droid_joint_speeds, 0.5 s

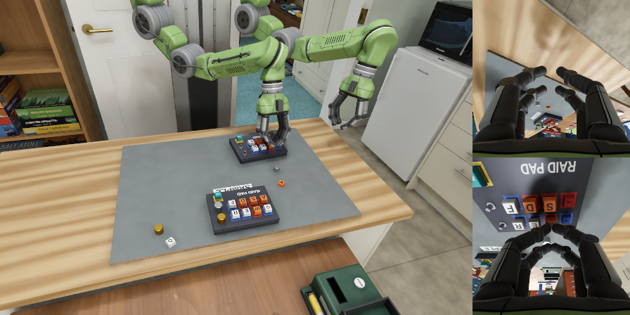R joints -47 12 29 71 128 119 87, 482 162 68, 32 5 -94, -12 99 1, 0, tips 18 -7 146, 18 9 147, -18 6 146, -18 -6 146. L joints 34 -11 71 52 136 146 -54, 469 388 111, 13 -20 -97, 84 54 0, 14, tips 18 15 147, 18 -15 147, -18 -15 147, -18 15 147. Torso joints 745. Base. Camera 1118 -107 546, -76 18 -63, 20 98 4

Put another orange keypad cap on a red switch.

[0.00, -0.04, -0.05, 0.02, 0.06, -0.10, 0.07, 1.00, 0.001, 0.017, -0.010, 0.000, -0.024, -0.015, 0.000, -0.023, -0.016, 0.000, 0.023, -0.015, 0.00, 0.01, -0.01, -0.01, 0.00, 0.00, 0.00, 0.88, 0.000, 0.000, 0.000, 0.000, 0.000, 0.000, 0.000, 0.000, 0.000, 0.000, 0.000, 0.000, -0.001, 0.000, 0.000, 0.000]
